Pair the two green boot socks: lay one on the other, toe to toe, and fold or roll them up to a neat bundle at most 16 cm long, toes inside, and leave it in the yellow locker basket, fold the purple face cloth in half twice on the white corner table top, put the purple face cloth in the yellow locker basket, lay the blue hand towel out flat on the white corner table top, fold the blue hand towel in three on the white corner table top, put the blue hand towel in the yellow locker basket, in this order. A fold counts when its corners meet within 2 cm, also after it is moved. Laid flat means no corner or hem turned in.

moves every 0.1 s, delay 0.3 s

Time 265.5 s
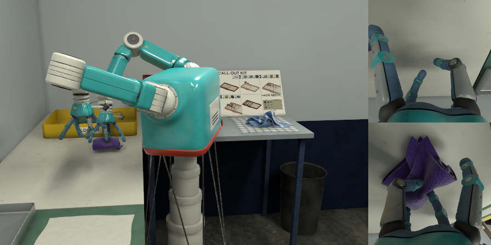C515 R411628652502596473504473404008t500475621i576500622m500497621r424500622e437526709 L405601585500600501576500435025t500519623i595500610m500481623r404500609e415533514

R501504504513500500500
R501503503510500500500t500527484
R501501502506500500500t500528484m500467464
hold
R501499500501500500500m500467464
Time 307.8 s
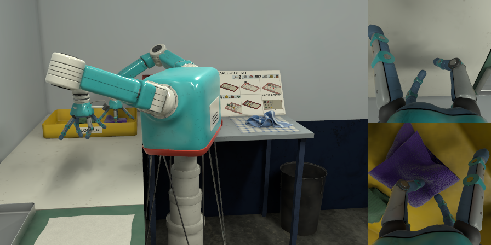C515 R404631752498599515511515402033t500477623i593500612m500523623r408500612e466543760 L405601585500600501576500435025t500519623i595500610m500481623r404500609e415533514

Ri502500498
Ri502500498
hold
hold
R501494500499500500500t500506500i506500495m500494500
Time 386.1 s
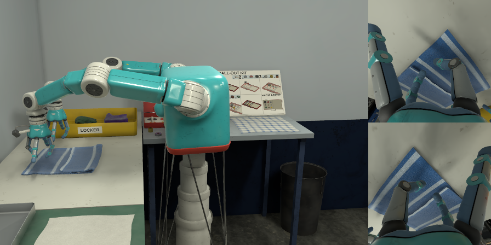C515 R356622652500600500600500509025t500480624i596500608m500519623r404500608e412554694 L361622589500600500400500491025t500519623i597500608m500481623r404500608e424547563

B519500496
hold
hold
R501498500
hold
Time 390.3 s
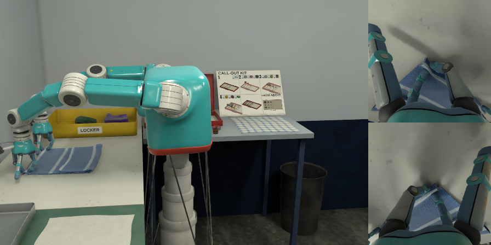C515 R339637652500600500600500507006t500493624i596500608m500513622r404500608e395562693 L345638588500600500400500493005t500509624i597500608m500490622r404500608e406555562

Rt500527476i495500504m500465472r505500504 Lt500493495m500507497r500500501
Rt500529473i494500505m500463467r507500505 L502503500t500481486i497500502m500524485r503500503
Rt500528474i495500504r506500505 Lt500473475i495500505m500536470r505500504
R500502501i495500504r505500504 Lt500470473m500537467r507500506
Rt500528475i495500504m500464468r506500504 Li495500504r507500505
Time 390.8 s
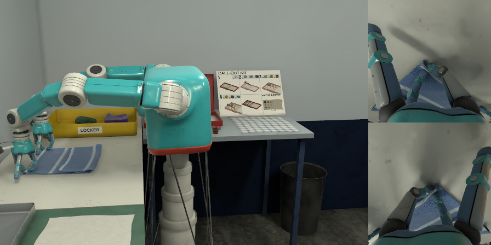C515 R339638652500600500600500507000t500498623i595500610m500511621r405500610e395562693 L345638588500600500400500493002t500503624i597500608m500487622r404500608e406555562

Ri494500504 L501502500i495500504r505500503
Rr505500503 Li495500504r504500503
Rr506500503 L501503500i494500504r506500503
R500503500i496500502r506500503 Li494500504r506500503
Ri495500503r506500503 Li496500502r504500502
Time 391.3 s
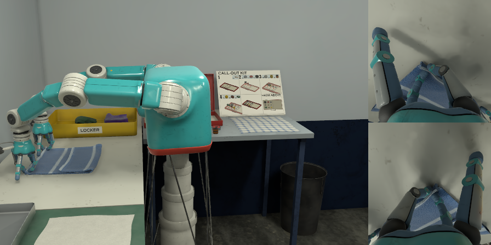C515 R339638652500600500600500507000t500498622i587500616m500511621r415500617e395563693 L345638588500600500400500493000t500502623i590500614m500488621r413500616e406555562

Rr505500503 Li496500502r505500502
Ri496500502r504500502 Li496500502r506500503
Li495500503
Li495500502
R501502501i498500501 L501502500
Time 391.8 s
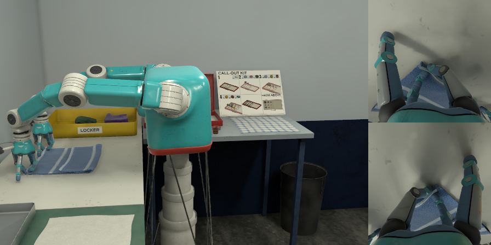C515 R339638652500600500600500507000t500498622i581500620m500511621r421500620e395563692 L345638588500600500400500493000t500502623i583500618m500488621r419500619e406556562

R503498501i498500501 L503498500500500499500i498500501
R505492501 L505492500i498500501
R508484501 L508484500
R509478501 L510479500500501500500
R508481501 L509481501
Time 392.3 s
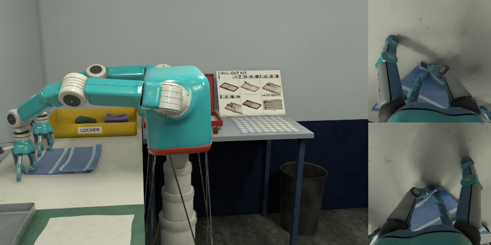C515 R340638652500600500600500507000t500498622i577500621m500511621r423500621e395562693 L345638588500600501400500493000t500502623i577500621m500488621r423500621e406555562

R506488501i499500500 L506487500
R503493500 L503493500
L502497500
R501498500
hold
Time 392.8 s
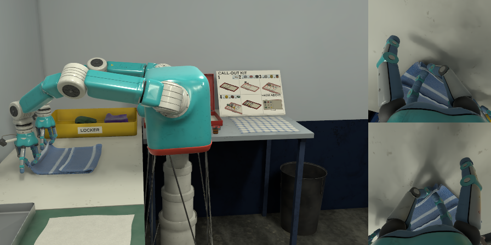C515 R343630653500600500600500507000t500498622i576500622m500511621r424500622e395555698 L349631589501600501400501494000t500502623i575500622m500488621r424500622e408546559

R502498501 L502498500
R507494501 L507494500
R515489501 L514488501
R526481501 L525481502
R535475502 L535476502500499500500
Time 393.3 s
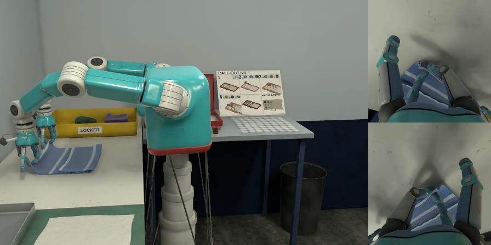C515 R344629653500600500600500507000t500498622i575500622m500511621r424500622e395554698 L350630589501600501400501494000t500502623i575500622m500488621r424500622e408545559

R542474503501501500500 L542475503
R546479503 L546479503
R549487503 L548487503500500500500
R549495503 L549495503e516475492
R549505503 L548505504e511484496
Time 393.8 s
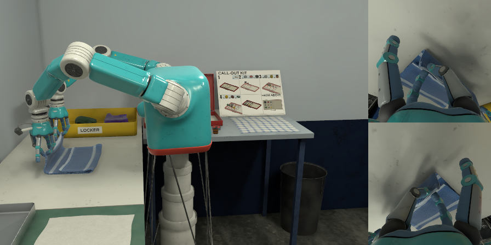C515 R360619653499600500600501506000t500498622i575500622m500511621r424500622e398541708 L366620590501600501400501493000t500502623i575500622m500488621r424500622e414529553

R546513503 L546514503e507489503
R540519503e501497499 L540520502e502493510
R533522502e499501496 L533522502e497501510
R525522501e497505494 L525522502e493508506
R518521501500500499500 L518521501e492513503
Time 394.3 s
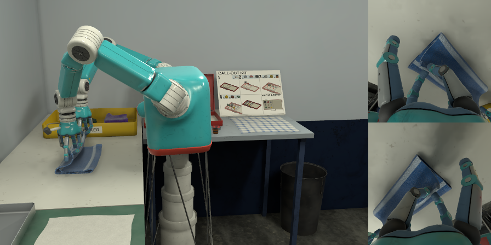C515 R385621655499600500600501506000t500498622i575500622m500511621r424500622e402532715 L391622592500600501400501493000t500502623i575500622m500488621r424500622e421517551

R512515500 L511515501e493511501
R508509501 L508509501t500472474e495508500
R506503500t500521483i505500497m500470478r495500498 L506503501t500478482i505500497m500531477r495500497e498503501
R505500500t500503495i514500492m500486494r488500493 L505500500t500496494i513500493m500514493r487500493e499502502
R504498501t500491500i515500491m500500501r485500491 L504499500t500509499i516500491m500500501r484500491e500499502
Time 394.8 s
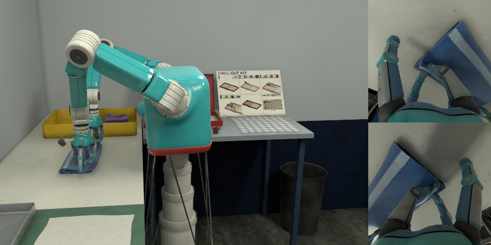C515 R396632656500600500600500506000t500498622i575500622m500511621r424500622e401534712 L401633592501600501400501493000t500502623i575500622m500488621r424500622e419520554

R504498501t500489500i516500490m500503502r487500492 L504499500t500510500i514500491m500497502r486500491e500500502
R504499500t500488500i511500492m500508503r489500492 L504498500t500512500i509500493m500492503r491500493e501499502
R504498500 L504498500r494500495e501498502
R505498500t500494501m500507501 L504498500500500501500t500507500m500493501r496500496e501498502
R504498500r498500498 L504498500t500503500i503500497
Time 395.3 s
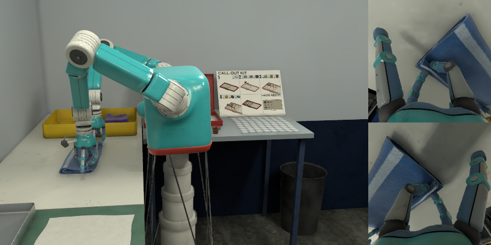C515 R398633656500600500600500506009t500488622i592500612m500511622r408500613e401534712 L404634593501600501400501493009t500512623i592500613m500489622r409500613e418520554

R503499500
hold
Rr498500498 L501499500
hold
hold
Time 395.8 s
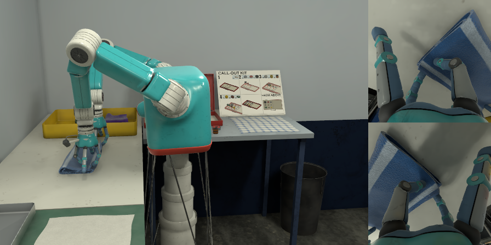C515 R399633656500600500600500506025t500481623i596500609m500519623r405500610e401534712 L405633593500600501400500493025t500520623i592500613m500481623r404500609e419519555

R499493500 L499493501
R496488498500499500500t500497500m500504500 L497488502500500499500t500504501m500496500
R490485495500496501500t500488500m500512500 L489485504500496499500t500512501m500487500
R482485492500492501500t500487500m500513500 L481485506500492500500t500512500
R472484488500485500500 L470483509500486500500
R466483485499481500500 L464481511499482500500
R471484486499485500500 L470483509499485500500
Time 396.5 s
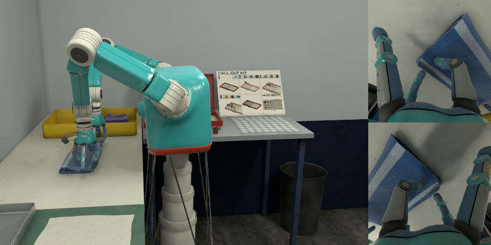C515 R397629655500600500600500509032t500477624i596500609m500523623r405500610e402532712 L403629594501600501400501491033t500524623i591500613m500477623r404500608e420518552

R481487490500491500500 L480486507500491501500t500501500
R491492495500496501500 L491491504500496501500
L498496501
hold
R501499501500500500500
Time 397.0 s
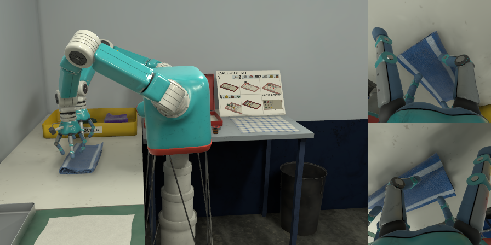C515 R383621648500600500594500533052t500467624i596500609m500533623r405500610e401534710 L387621598501600500406501467051t500532623i591500613m500468624r404500608e419520553

hold
L501499500
R502503500 L501503500
R502508500 L502509500
R502515501 L503517500
R502520501 L503522500
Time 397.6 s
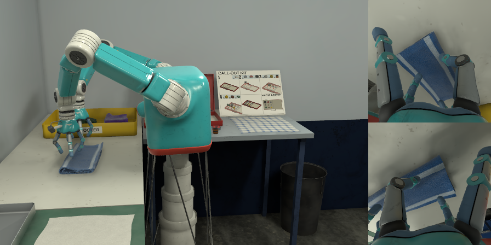C515 R382621648500600500594500534052t500467624i596500609m500533623r405500610e401534710 L387621598501600500406500466051t500533623i591500613m500468624r404500608e419520554

R502522501 L502522501
R502519500500499500500e497508494 L502519501
R502513500e498505495 L501513500
R501506499500500500500 L501507500
R500502500 L501503500
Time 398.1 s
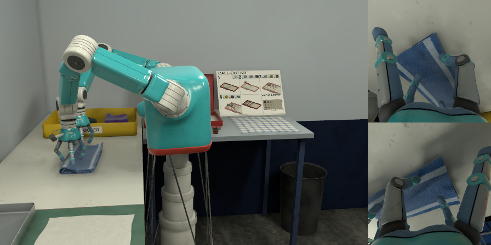C515 R382630648500600500594500534052t500467624i596500609m500533623r405500610e399539708 L387630598501600500406501466051t500533623i591500613m500468624r404500608e416525556

hold
R501499500
hold
hold
L501498500
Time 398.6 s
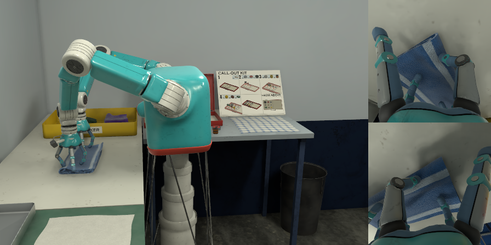C515 R382634648500600500594500534052t500467624i596500609m500533623r405500610e398541707 L388635598501600500406501466051t500533623i591500613m500468624r404500608e414527558

R501500500 L501499500
R501501500 L501501500
R501503500 L501502500
R501504500 L501503500
R501504500 L501503500
R500503501t500499500 L500503500m500499500
R500503501 L500502500
hold
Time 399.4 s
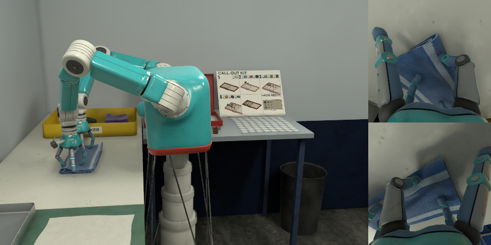C515 R383635648500600500594500535051t500468623i596500609m500532623r405500610e398542706 L388636598501600500406500466051t500533623i591500613m500468623r404500608e414528558

Rt500498500 L501502500t500501501
R501503501
Rt500497500 L501502500m500498500
Rt500497501 L500502500t500502501
R499503500t500503500m500494499r499500499 L500503499t500497499i505500496m500505499
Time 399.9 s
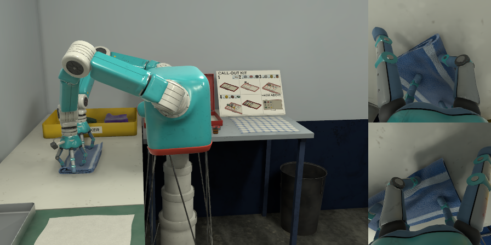C515 R383636648500600500594500535050t500469623i596500609m500533623r405500610e398543706 L388637599500600500406500466050t500532623i591500613m500468623r404500608e413529558

R498503500t500514496i498500502m500478492r501500501 L499503499t500489496i503500498m500517495r502500502
R498503500t500524490i495500504m500464482r503500503 L498502499t500479491i500500499m500530487r503500503
R498502500t500529485m500461475r506500505 L498502499t500472485i496500503m500539476r505500504
R498501500t500523487i495500504m500472481r507500505 L498501498t500476487i495500504m500532479r505500504
R498501499t500515493i495500504m500483491r506500505 L498501498t500484493i495500504m500520489r505500504
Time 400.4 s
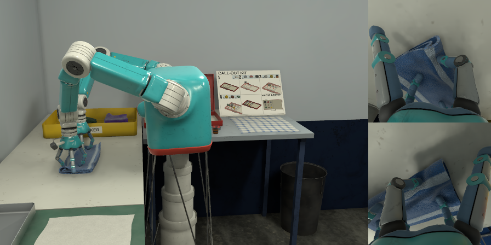C515 R382637648500600500594500534033t500475620i596500609m500522620r406500610e398543706 L387637598500600500406500466036t500525621i594500611m500476620r404500609e413529558

R498502500t500513494i495500504m500484492r505500504 L498501498t500484492i494500504m500521488r505500504
R497502500t500513494i494500504m500484492r506500504 L498502498t500484491i494500504r505500504
R497503500t500515493i494500504m500483491r504500503 L497503498t500482490i494500504m500523487r505500504
R497503500t500512496i495500503m500488496 L496502498t500485493i494500503m500517492r506500504
R497503500t500510497i495500503m500490498 L497503497t500487495i495500503m500515494
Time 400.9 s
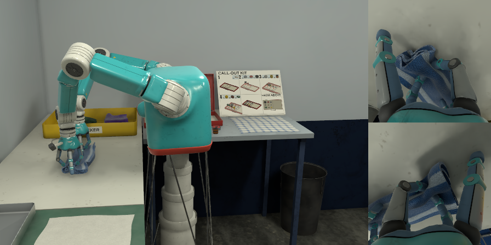C515 R381637647500600500594500534009t500486619i588500615m500508615r412500615e397544705 L386638598500600500406500466010t500514619i586500616m500490616r409500613e413530558

R496504500t500507498m500492499 L497504497t500489495m500514495r506500504
R496505500t500513493m500484492 L497504497t500482489i497500501m500523486r506500504
R496505500t500514492i498500501m500482490 L497504497t500479486i498500501m500527481
R496504500t500521486m500473480r500500499 L496503497t500476482m500531475r506500503
R496504500t500524482m500469474 L496503497t500476482i498500501m500532474r506500503
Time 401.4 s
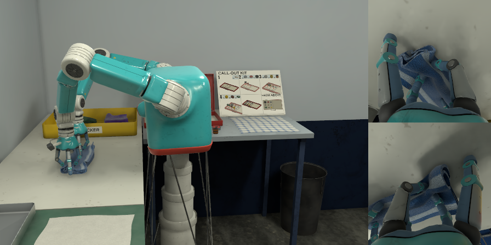C515 R379637647500600500594500534009t500487621i581500620m500510619r415500617e397545705 L384637598500600500406500467011t500513621i580500620m500489619r414500616e413531557

R496504501t500524482i499500500m500468473 L496504497
R497503501i498500501 L497503497i499500500r506500503
R496504501r499500500 L497503497i499500500r506500503
R496504500i497500501 L496503497i499500500
R497503501i498500501 Lr506500503
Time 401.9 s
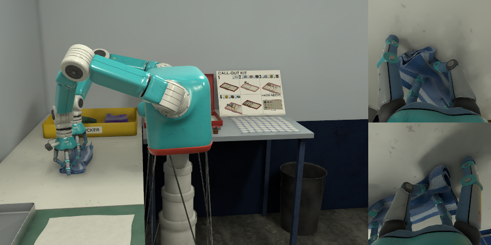C515 R378637646500600499594500534007t500489620i579500621m500509619r416500618e397545704 L383637597500600501406500467009t500512620i577500622m500489619r418500618e412532556

hold
Ri499500500r502500501
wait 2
R498498502r504500502 L499497498500499500500
R498491503 L499491499
R497483504r505500503 L498483501
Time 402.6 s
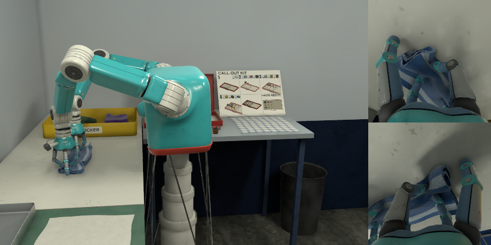C515 R377637646500600500594500535006t500489620i575500622m500509619r415500617e397546704 L382637597500600501406500467008t500512620i575500622m500489619r421500620e412532556

R498477505m500469472r505500502 L499478503m500531473
R499479505t500524482r504500502 L500480502
R500485503 L500485501
R500493502r503500501 L500492500
hold
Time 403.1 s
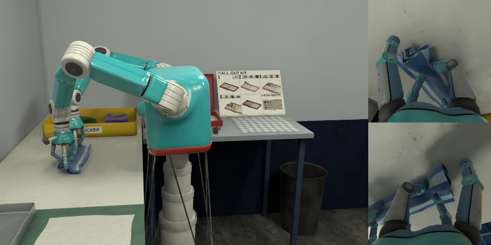C515 R376630647500600500594500534006t500489620i575500622m500508619r421500620e398542706 L381630597500600501406500466008t500512620i575500622m500490619r424500622e414529555

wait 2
R501498501 L501498499
R503493501 L504493500
R507485500 L507485500
R512474500 L512474501
R516464501 L516464501
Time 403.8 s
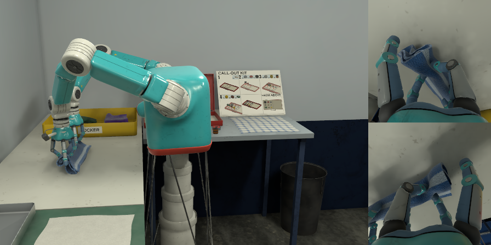C515 R376627648500600500594500534006t500489620i575500622m500508619r424500621e398540708 L381628598500600501406501466008t500512620i575500622m500490619r424500622e415527554

R517458502 L517457502
R517456501 L517455501
R515456501 L516456501
R513458501e514476506 L514459501
R510468501 L510468501
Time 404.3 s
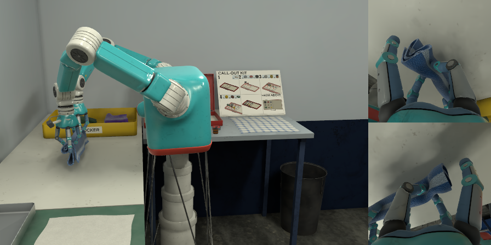C515 R382613648500600500594500534006t500489620i575500622m500508619r424500622e402531711 L387613598500600501406500466008t500512620i575500622m500490619r424500622e422516551

R507480500501500500500 L507479500
R503490500 L503489500
L501496500
hold
hold
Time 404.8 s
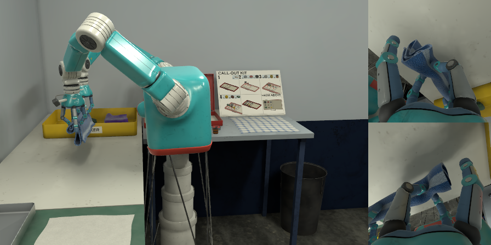C515 R388595648500600500594500534006t500489620i575500622m500508619r424500622e408520714 L393595599500600501406500466008t500512620i575500622m500490619r425500622e430507547

hold
B496500500
B484500500
B469500500
B457500500
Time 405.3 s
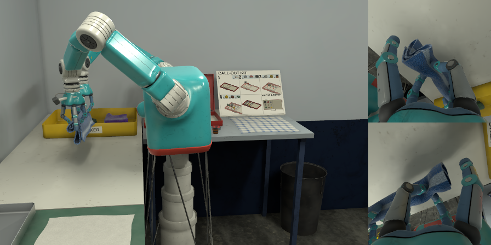C515 R388594648500600500594500534006t500489620i575500622m500508619r424500622e409520715 L393594599500600501406501466008t500512620i575500622m500490619r425500622e431506546

B451500500
B451500500
B458500500
B470500500
B486500499
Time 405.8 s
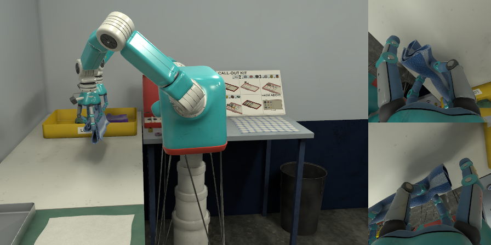C515 R406594650500600500594500534006t500489620i575500622m500508619r424500622e426520716 L411594600500600501406500466008t500512620i575500622m500490619r425500622e449506548

B497500495
R497500500 B501500487
B503500475
L504497501 B505499466
B507498458
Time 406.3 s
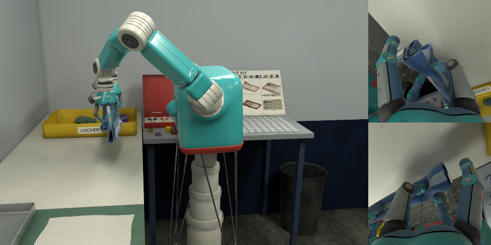C515 R418594651500600500594500534006t500489620i575500622m500508619r424500622e439520717 L423594601500600501406500466008t500512620i575500622m500490619r425500622e461506549

R499500501500501500500 L498500501 B508497450
B510496443
R501498502 B511493442
R500499501 B511491441
B511489438
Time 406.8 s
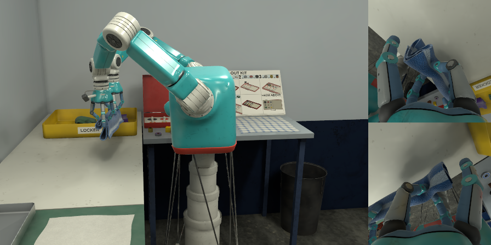C515 R419594664500600500598500520006t500489620i575500622m500508619r424500622e448520726 L417594614500600501402501479008t500512620i575500622m500490619r425500622e446507557

B512486436
B513484434
L500499501 B514481437
B515479440
B516476444
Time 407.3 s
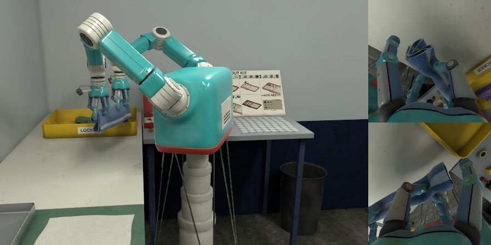C515 R424594689500600500600500492005t500489620i575500622m500508619r424500622e470520741 L409594641500600500400500507008t500512620i575500622m500490619r425500622e421507578

B516474445
R500499501 B515472448
B513470455
R501498500500500500500 B512467461
B511465468
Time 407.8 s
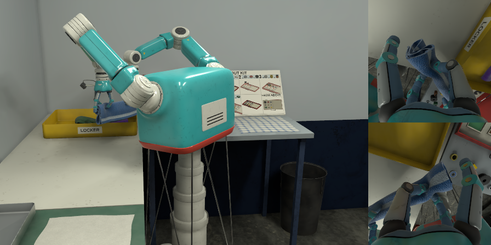C515 R437594713500600500593500463005t500489621i575500622m500507619r424500622e496520749 L407594673501600500407500536008t500511620i575500622m500490619r425500622e401507609

R500499500 B509463475
B507462483
B505460493
B503459503
B501458509
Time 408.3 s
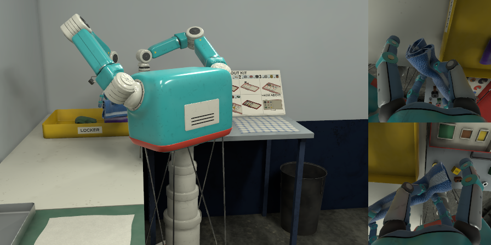C515 R448594729500600500583500444005t500489621i575500622m500507619r424500622e514520751 L411594696501600500417501556008t500511620i575500622m500490619r425500622e391507635

L501498497
hold
hold
hold
hold
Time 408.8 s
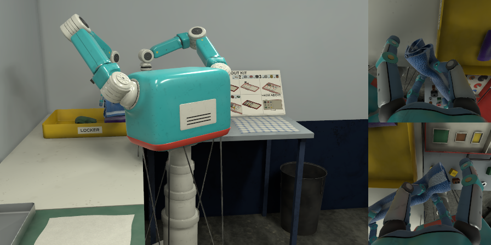C515 R449594732500600500581500441004t500489621i575500622m500507619r424500622e516520752 L411594700501600500419501558008t500511620i575500622m500490619r425500622e389506639

hold
hold
hold
hold
B500500500
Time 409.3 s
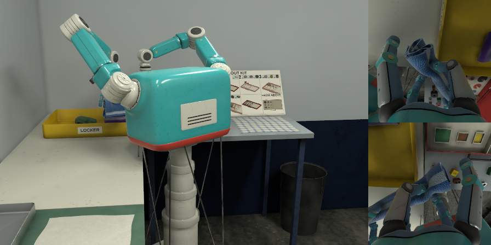C515 R449594732500600500581500442004t500489621i575500622m500507619r424500622e515520752 L411594699501600500418501557008t500511620i575500622m500490619r425500622e389506638

hold
R500499500
L501499500
R498498498500501500500 L497498500500501500500
R492499498500503500500 L489498502500503500500
